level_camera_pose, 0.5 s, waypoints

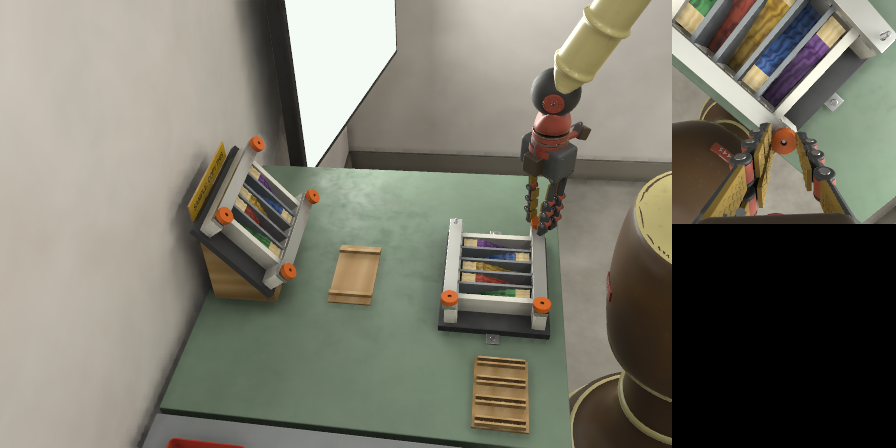R 315 940 1076, 0 100 0, -57 0 82, 28. Base. Camera 1022, -6 65 76, 100 8 0
R579735519500600500443500582028 B500500500

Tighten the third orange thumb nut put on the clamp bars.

R579735519500600500554500584022
